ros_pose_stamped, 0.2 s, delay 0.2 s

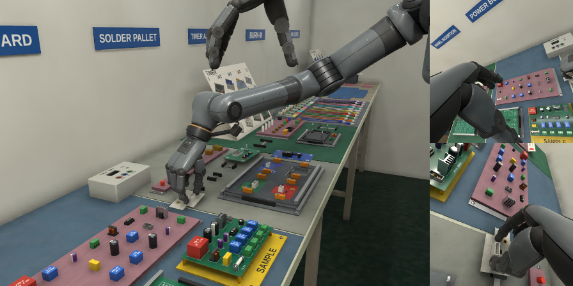R 663 -87 24, -4 -11 -99, 67 74 -11, 14, tips 17 25 123, 25 67 125, 6 43 75, -13 40 67. L 533 143 363, 0 0 -100, -100 0 0, 96, tips 17 13 122, 29 -106 123, 6 -107 125, -18 -107 121. Base. Camera 577 711 401, 3 -95 -30, -100 -3 -1
right_pose: {position: {x: 0.6635, y: -0.0872, z: 0.0235}, orientation: {x: 0.357, y: 0.932, z: -0.059, w: 0.000}}
right_gripper: {position: 0.0138}
right_thumb: {thumb_x: 0.0167, thumb_y: 0.0251, thumb_z: 0.1234}
right_index: {index_x: 0.0254, index_y: 0.0673, index_z: 0.1248}
right_middle: {middle_x: 0.0056, middle_y: 0.0435, middle_z: 0.0747}
right_ring: {ring_x: -0.0131, ring_y: 0.0403, ring_z: 0.0666}
left_pose: {position: {x: 0.5326, y: 0.1427, z: 0.3628}, orientation: {x: 0.707, y: -0.707, z: 0.000, w: 0.000}}
left_gripper: {position: 0.0960}
left_thumb: {thumb_x: 0.0169, thumb_y: 0.0126, thumb_z: 0.1220}
left_index: {index_x: 0.0291, index_y: -0.1060, index_z: 0.1235}
left_middle: {middle_x: 0.0056, middle_y: -0.1069, middle_z: 0.1246}
left_ring: {ring_x: -0.0180, ring_y: -0.1070, ring_z: 0.1210}
base: {forward: 0.0000, left: 0.0000, turn_left: 0.000}

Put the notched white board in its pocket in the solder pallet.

right_pose: {position: {x: 0.6635, y: -0.0878, z: 0.0227}, orientation: {x: 0.357, y: 0.932, z: -0.060, w: 0.000}}
right_gripper: {position: 0.0052}
right_thumb: {thumb_x: 0.0167, thumb_y: 0.0309, thumb_z: 0.1234}
right_index: {index_x: 0.0242, index_y: 0.0603, index_z: 0.1249}
right_middle: {middle_x: 0.0056, middle_y: 0.0435, middle_z: 0.0748}
right_ring: {ring_x: -0.0132, ring_y: 0.0403, ring_z: 0.0667}
left_pose: {position: {x: 0.5329, y: 0.1425, z: 0.3627}, orientation: {x: 0.707, y: -0.707, z: 0.000, w: 0.000}}
